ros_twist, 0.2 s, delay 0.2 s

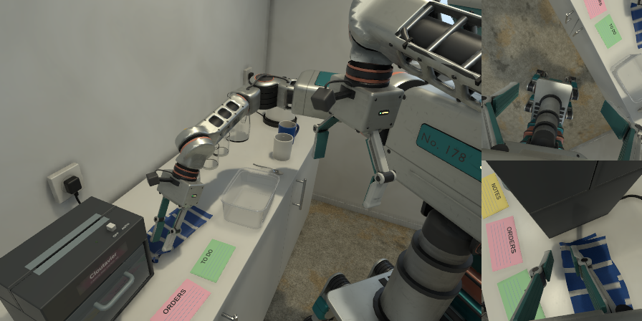R 740 -241 68, 43 23 -88, 54 -84 4, 34. L 418 -14 349, 0 0 -100, 0 -100 0, 144. Camera 745 336 656, -30 -80 -53, -94 33 3

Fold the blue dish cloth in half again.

right_twist: {linear: {x: 0.015, y: 0.001, z: -0.065}, angular: {x: -0.01, y: 0.07, z: 0.02}}
right_gripper: {position: 0.034}
left_twist: {linear: {x: 0.000, y: 0.000, z: 0.000}, angular: {x: 0.00, y: 0.00, z: 0.00}}
left_gripper: {position: 0.144}
